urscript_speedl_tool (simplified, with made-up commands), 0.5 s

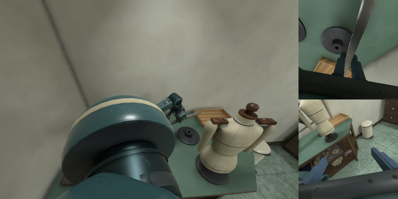R 373 407 -301, 33 42 85, 91 9 -40, 110. L 205 504 515, 30 93 20, -42 -6 91, 15. Base. Head 72 33. Camera 1394, 0 54 84, 100 0 0

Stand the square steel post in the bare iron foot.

right: speedl(in_tool([0.000, 0.000, 0.000, 0.00, 0.00, 0.00]), a=5)
right: rq_move(0)
left: speedl(in_tool([-0.027, 0.005, -0.033, -0.19, -0.13, 0.65]), a=5)
left: rq_move(255)
set_base([0.000, 0.000, 0.000])
set_head([0.00, 0.00])
